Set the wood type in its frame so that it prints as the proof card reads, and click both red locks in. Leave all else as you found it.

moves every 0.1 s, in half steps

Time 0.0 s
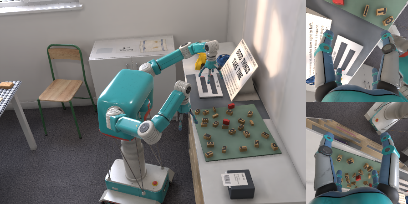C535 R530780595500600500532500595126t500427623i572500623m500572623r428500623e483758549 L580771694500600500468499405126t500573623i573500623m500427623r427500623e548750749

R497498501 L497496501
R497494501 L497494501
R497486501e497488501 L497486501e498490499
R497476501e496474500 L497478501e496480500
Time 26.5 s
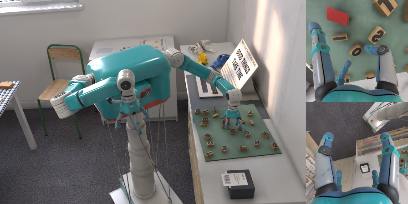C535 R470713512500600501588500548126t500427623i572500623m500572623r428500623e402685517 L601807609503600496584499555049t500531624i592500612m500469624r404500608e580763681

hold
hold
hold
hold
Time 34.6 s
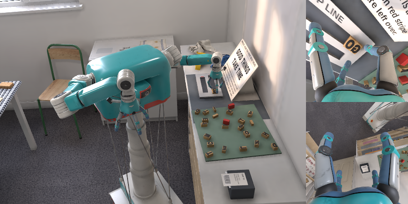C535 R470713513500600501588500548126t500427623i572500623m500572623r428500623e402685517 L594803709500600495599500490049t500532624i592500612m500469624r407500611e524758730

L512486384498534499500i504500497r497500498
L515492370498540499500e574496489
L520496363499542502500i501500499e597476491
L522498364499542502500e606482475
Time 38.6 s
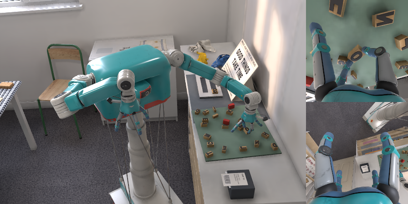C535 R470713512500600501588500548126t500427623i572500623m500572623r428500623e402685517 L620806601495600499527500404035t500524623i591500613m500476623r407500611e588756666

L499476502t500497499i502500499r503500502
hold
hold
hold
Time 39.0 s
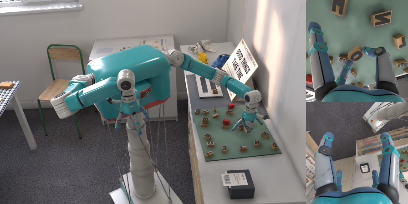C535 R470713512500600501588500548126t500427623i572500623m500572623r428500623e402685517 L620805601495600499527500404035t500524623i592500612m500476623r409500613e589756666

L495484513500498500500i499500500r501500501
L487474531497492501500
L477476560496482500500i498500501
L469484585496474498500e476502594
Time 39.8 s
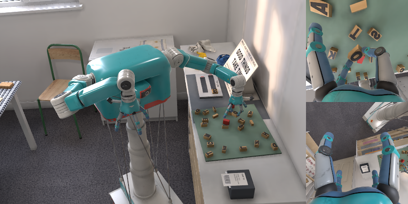C535 R470713512500600501588500548126t500427623i572500623m500572623r428500623e402685517 L608801636499600492559494420035t500524623i590500613m500476623r410500614e577755701

L463498625497462497500e412492608
L465498626497462497500e403492598
L469498628497464497500e394490588
L470498628497464497500
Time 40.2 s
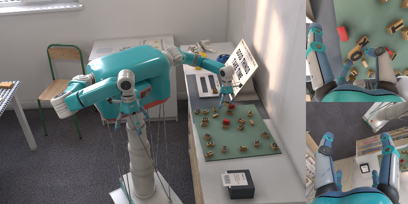C535 R470713512500600501588500548126t500427623i572500623m500572623r428500623e402685517 L601801663504599489579490440035t500524623i590500613m500476623r410500614e555753723

L473496627500462496500
L476496626500462496500
L477498627498464495500e392494531
L481498629498464495500e393530503
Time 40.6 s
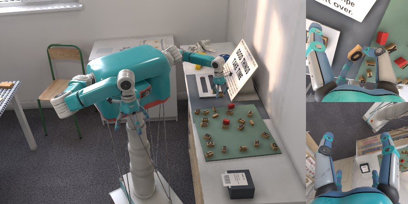C535 R470713512500600501588500548126t500427623i572500623m500572623r428500623e402685517 L597801691511599489592486465035t500524623i590500613m500476623r410500614e531750734

L482504627500464496500e406540487
L483512623502464496500e427540478
L487518614502466496500e447526482
L490522598499472497500e465510490
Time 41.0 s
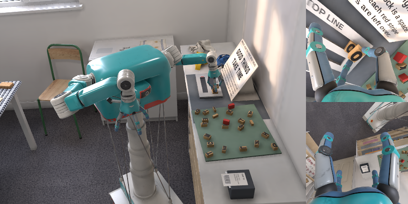C535 R470713512500600501588500548126t500427623i572500623m500572623r428500623e402685517 L594804717516598492598483490035t500524623i590500613m500476623r410500614e514758730

L495518569501480498500
L498512542501488498500
L499504519
hold
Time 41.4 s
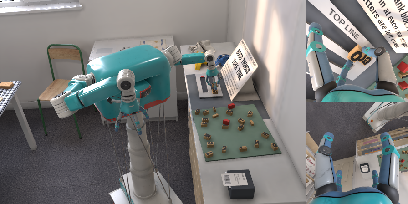C535 R470713513500600501588500548126t500427623i572500623m500572623r428500623e402685517 L593807725518598493598482498035t500524623i590500613m500476623r410500614e511758730

hold
hold
hold
hold
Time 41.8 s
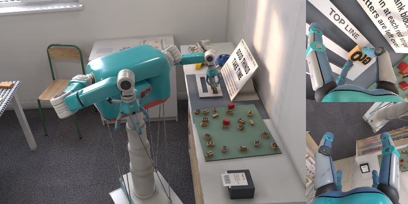C535 R470713513500600501588500548126t500427623i572500623m500572623r428500623e402685517 L593807725518598493598482497035t500524623i590500613m500476623r410500614e511758730

hold
L501498498
hold
hold
hold
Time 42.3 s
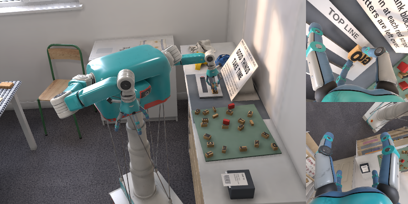C535 R470713512500600501588500548126t500427623i572500623m500572623r428500623e402685517 L593807725518598494598482497035t500524623i590500613m500476623r410500614e511758730

L501506498500498500500
L499516497
L497518497
L498516499
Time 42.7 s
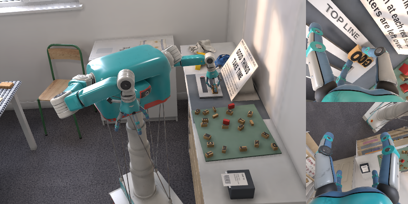C535 R470713512500600501588500548126t500427623i572500623m500572623r428500623e402685517 L593810724518598494598482498035t500524623i590500613m500476623r410500614e511759729

L497510501
L495504502
L493500501
L496498500500500504500
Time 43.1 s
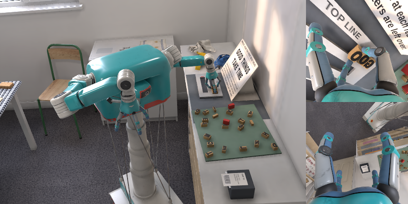C535 R470713513500600501588500548126t500427623i572500623m500572623r428500623e402685517 L592812724517598494598483498035t500524623i590500613m500476623r410500614e510760728

L502500501500498515500
L507504499501500524500
L510506498501500524500
L508504497499500517500
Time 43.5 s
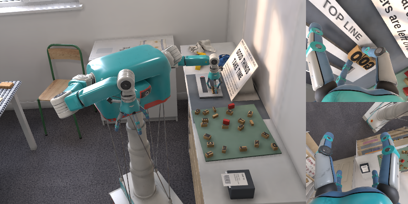C535 R470713513500600501588500548126t500427623i572500623m500572623r428500623e402685517 L593813724502600494600498499035t500524623i590500613m500476623r410500614e518758730

L504500491
L503498488
L501502492
L501504498
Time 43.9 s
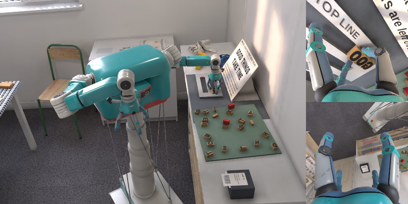C535 R470713513500600501588500548126t500427623i572500623m500572623r428500623e402685517 L594814722500600494600500498035t500524623i590500613m500475623r410500614e521758730

L500502500
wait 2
Lt500499500m500502500
L500496500t500500499m500500501
L500494500t500502500m500498500
L500492500t500503500m500497500
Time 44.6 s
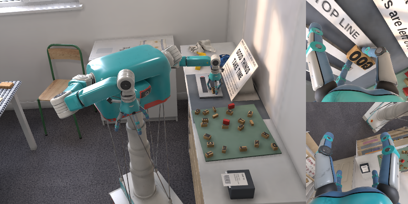C535 R470713513500600501588500548126t500427623i572500623m500572623r428500623e402685517 L594814722500600494600500498037t500525623i590500613m500474624r410500614e521758730

L500480500t500504500m500496499
L501468498t500506500i502500499m500495499r498500499e503496503
L503472488502498501500i504500497m500496500r496500497
L507482468500494500500i504500497r495500496
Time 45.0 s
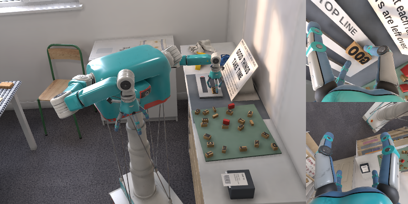C535 R470713513500600501588500548126t500427623i572500623m500572623r428500623e402685517 L594809720500600495600500500048t500531623i593500611m500469623r408500612e521758730

L515480439500490500500i503500497
L524474410502488501500i503500498
L534470386502486501500r498500498
L542468372503482499500e583494489
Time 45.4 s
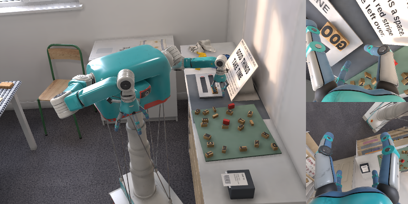C535 R470713512500600501588500548126t500427623i572500623m500572623r428500623e402685517 L600804699501600496600500510049t500531623i596500608m500469623r405500609e530761727

L547470370503482499500e603464497
L550474374500482500500e616458486
L556478376499480502500e618472460
L562480376501480503500e619474443
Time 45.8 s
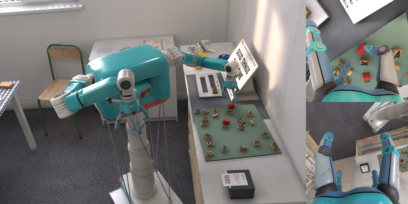C535 R470712513500600501588500548126t500427623i572500623m500572623r428500623e402685517 L611799671500600498597500524049t500531623i596500609m500469623r404500608e554754723

L568482379502480501500e613482426
L569486386501482498500e598498411
L566490398500484500500e578504407
L559492414500486500500e563502411
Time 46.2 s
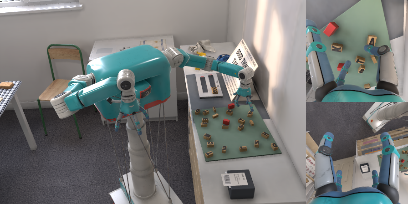C535 R470713512500600501588500548126t500427623i572500623m500572623r428500623e402685517 L626797647500600500593500537049t500531623i596500609m500469623r404500608e576752704

L543494442500490500500e539502436
L525496465500494500500
L511496485
hold
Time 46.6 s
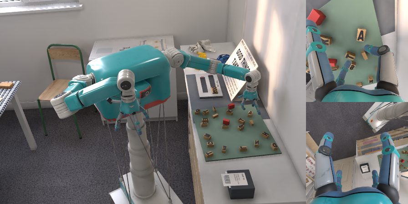C535 R470713512500600501588500548126t500427623i572500623m500572623r428500623e402685517 L632797640500600500592500540049t500531623i596500609m500469623r404500608e583752693

hold
hold
hold
hold
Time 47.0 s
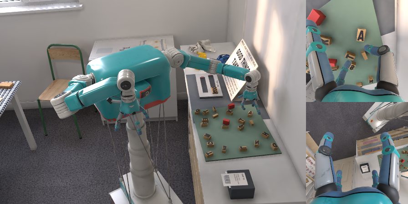C535 R470713512500600501588500548126t500427623i572500623m500572623r428500623e402685517 L631797640500600500592500540049t500531623i596500609m500469623r404500608e582752694

L498498504
hold
hold
hold
B500500496
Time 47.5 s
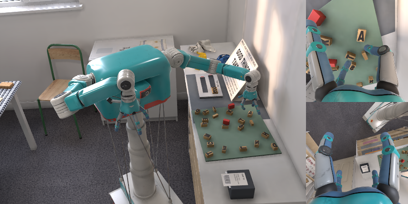C535 R470713512500600501588500548126t500427623i572500623m500572623r428500623e402685517 L631797641500600500592500540049t500531623i596500609m500469623r404500608e582753694

B500500483
B500500464
R495496502 L499496497 B500499449
B500498441
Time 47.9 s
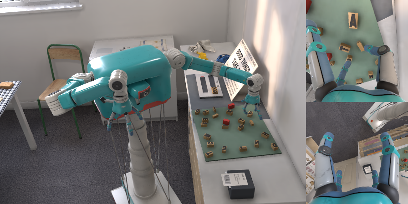C535 R460712512500600501592500540126t500427623i572500623m500572623r428500623e392685523 L632797626500600500595500532049t500531623i596500609m500469623r404500608e588753683

R498498499 L499496497 B500497437
B500495441
B500493450
B500491466
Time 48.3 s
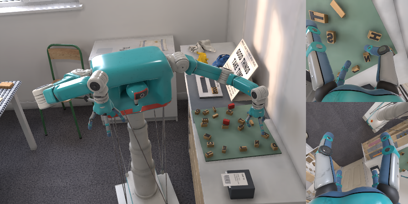C535 R440713514500600501597500524126t500427623i572500623m500572623r428500623e376685536 L630797596500600500599500515049t500531623i596500609m500469623r404500608e596752660

B500490483
R502498501 L501498503
R503496503 L501498507
hold
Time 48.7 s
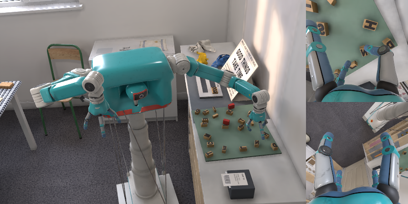C535 R437713514500600501598500520126t500427623i572500623m500572623r428500623e373685538 L629797590500600500599500512049t500531623i596500609m500469623r404500608e597752655

hold
hold
hold
hold
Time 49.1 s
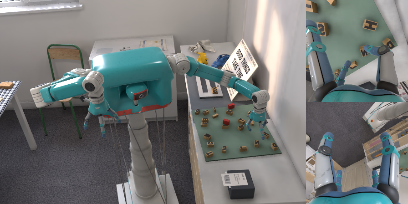C535 R437713514500600501598500520126t500427623i572500623m500572623r428500623e373685538 L629797590500600500599500512049t500531623i596500609m500469623r404500608e597752655

L511498494501496498500t500498500m500503500 B500500500
L526500480502490496500t500496500m500506500
L547508461500482494500t500496500
L564514451500474494500t500496500m500505499
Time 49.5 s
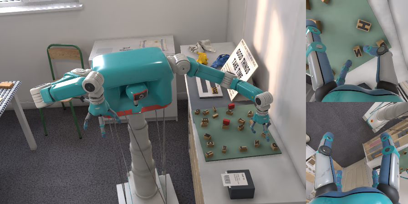C535 R437713513500600501598500520126t500427623i572500623m500572623r428500623e374685537 L635798585502600501598497519042t500528623i596500609m500473623r404500608e599752648

L570526447501472492500t500499500
L568534446502474490500t500498500i499500501m500504499r502500502
L553530457503480493500t500499500i499500500m500502500r500500501
L532520474502486494500t500498499i499500501m500503499r502500502
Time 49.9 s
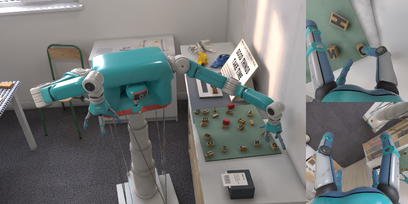C535 R437713513500600501598500520126t500427623i572500623m500572623r428500623e373685538 L649805574507600503592492538035t500526623i596500609m500477623r404500609e599750628

L513510490t500499500i500500499m500499500r499500499
Lt500498500i501500499m500502500r501500500
Lt500499500i500500499r500500499
L502496501i499500500m500502500r501500500
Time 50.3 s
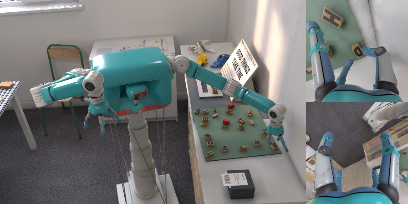C535 R437713514500600501598500520126t500427623i572500623m500572623r428500623e373685538 L651807573508600504591491541032t500524623i593500611m500478623r407500612e598750625

Lt500500501i503500497m500498501r497500497
Li503500497r496500497
L499498502i504500497r496500497
L501508498496500498500
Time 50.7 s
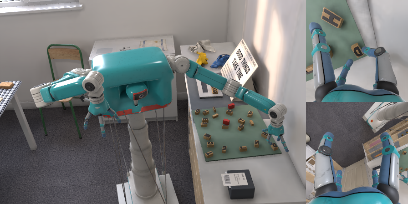C535 R437713514500600501598500520126t500427623i572500623m500572623r428500623e373685538 L651807573508600504591491540034t500524624i592500613m500477623r407500611e598750625

L504520495m500499500r497500497
L504528495496498498500i503500497
L502528496t500495500i503500497m500505500
L500520500t500494500
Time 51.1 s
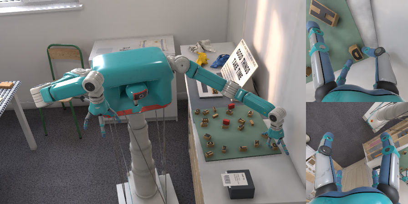C535 R437713514500600501598500520126t500427623i572500623m500572623r428500623e373685538 L652813571510600501590491542033t500523624i594500611m500476623r406500611e597751623

L499510502t500494500m500506500
Lt500494500m500506500
Lt500494500m500506500
Lt500494499m500506499
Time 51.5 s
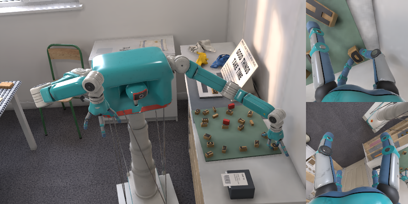C535 R437713514500600501598500520126t500427623i572500623m500572623r428500623e373685538 L652814571510600501590491542020t500516624i594500611m500482624r407500611e597752623

L499494502t500497498i502500498m500505498r498500498
L499486502i501500499r499500499
L500476500
L500466500i500500499r500500499
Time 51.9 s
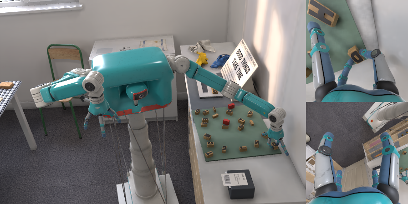C535 R437713514500600501598500520126t500427623i572500623m500572623r428500623e373685538 L652812571510600501590491542019t500516623i593500612m500483624r408500612e597751623

L501460503
L501464503
L499476502
hold
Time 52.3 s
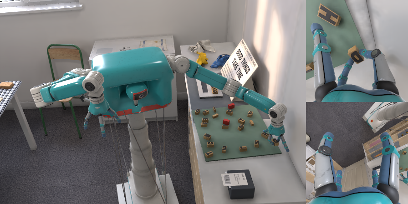C535 R437713514500600501598500520126t500427623i572500623m500572623r428500623e373685538 L652806572510600501590491542019t500516623i590500614m500483624r410500614e599749625

L500494500
hold
hold
L488492514499506502500e497512523
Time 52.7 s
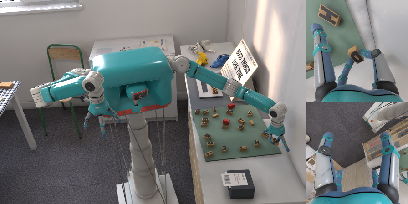C535 R437713514500600501598500520126t500427623i572500623m500572623r428500623e373685538 L652805571510600501590491542019t500516623i590500614m500483624r411500614e599749625

L472488530499512502500
L450490557499520502500
L431492577499530502500
L420498588500534504500
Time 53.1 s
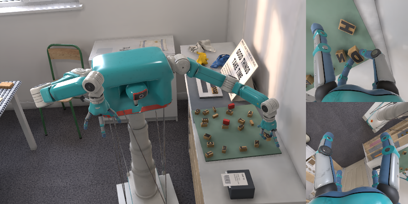C535 R437713514500600501598500520126t500427623i572500623m500572623r428500623e374685538 L642804582509600500596492527019t500516623i590500614m500483624r411500614e598753644

L422504584500534504500e478510614
L442506562500526504500
L465508537501514503500
R500498500 L484518517499506502500
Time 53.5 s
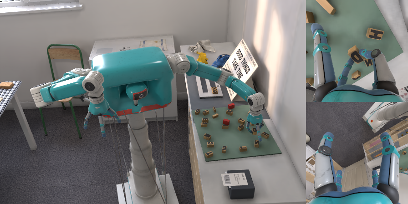C535 R437713514500600501598500520126t500427623i572500623m500572623r428500623e374685538 L629806596507600499599494508019t500516623i590500614m500483624r411500614e595754663

L495530507
L499530502
L500524500
L500516500
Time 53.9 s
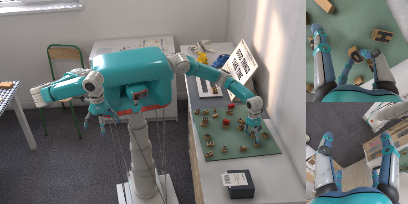C535 R437713514500600501598500520126t500427623i572500623m500572623r428500623e373685538 L628813597506600498600494507019t500516623i590500614m500483624r411500614e593757663

L500508500
hold
hold
hold
Lt500499500i502500499m500502499r498500499
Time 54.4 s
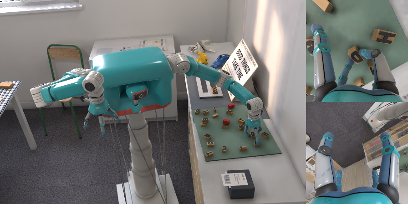C535 R437713514500600501598500520126t500427623i572500623m500572623r428500623e373685538 L628814596506600498600494507019t500516623i590500614m500483624r411500614e593757663

Lt500501500i501500500m500501500r499500500
Lt500502500m500498500
Lt500503500m500497500
Lt500504500m500496500
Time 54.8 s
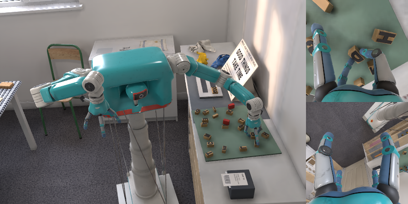C535 R437713514500600501598500520126t500427623i572500623m500572623r428500623e373685538 L628814596506600498600494507023t500518624i589500615m500482624r411500615e593757663

Lt500506500i502500498m500493500r498500498
Li505500496r495500496
Li504500497m500496499r496500497
hold
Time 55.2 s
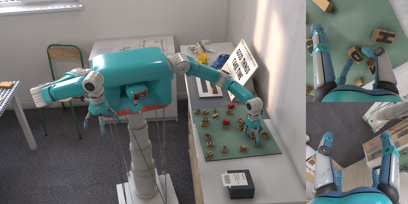C535 R437713514500600501598500520126t500427623i572500623m500572623r428500623e373685538 L628814596506600498600494507034t500524624i591500613m500476624r409500613e593757663

Li504500497r496500497
L499496502i504500497r496500497
L499494502
L499480502i503500497r497500497
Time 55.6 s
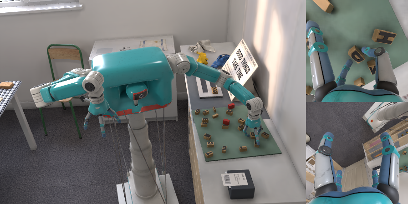C535 R437713514500600501598500520126t500427623i572500623m500572623r428500623e373685538 L628814597506600498600494507035t500524624i594500610m500475623r406500610e593757663

L500454500
L500444500500496500500t500507499m500494500r499500499
L499452502500486500500
L499466502499468502500t500506500
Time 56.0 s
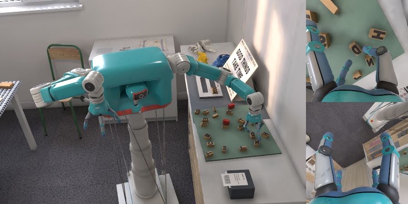C535 R437713514500600501598500520126t500427623i572500623m500572623r428500623e373685538 L628805597506600499599494512043t500529623i596500608m500472623r404500608e595754664

L499476502497448503500m500497500
L500486500495430502500e489524491
L500492500496418500500e484532487
L497496501496414500500e492518494
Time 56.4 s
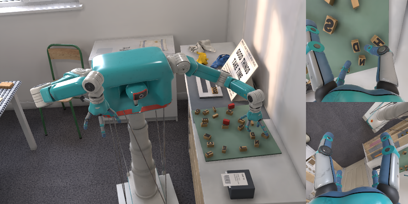C535 R437713514500600501598500520126t500427623i572500623m500572623r428500623e373685538 L628802597505600498581497558049t500531623i596500608m500469623r404500608e593758662

L497498501494412500500e496508500
L499502502494416500500
L499510502496424498500
L499518502496440498500
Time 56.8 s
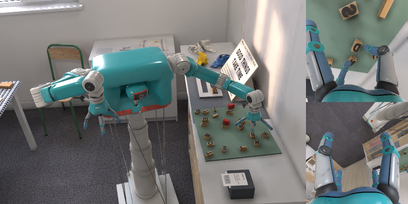C535 R437713514500600501598500520126t500427623i572500623m500572623r428500623e373685538 L628803597507600498532499595049t500531623i596500608m500469623r404500608e590762661

L499518502498460499500
L499514502498478499500
hold
L499498502500498500500
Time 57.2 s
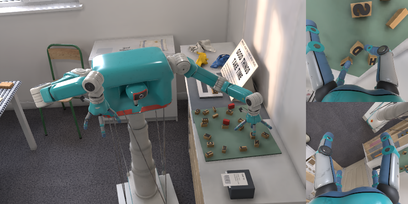C535 R437713514500600501598500520126t500427623i572500623m500572623r428500623e373685538 L628807597508600498512501599049t500531623i596500608m500469623r404500608e588765660

hold
hold
L502508501500494500500
L504520502500490500500
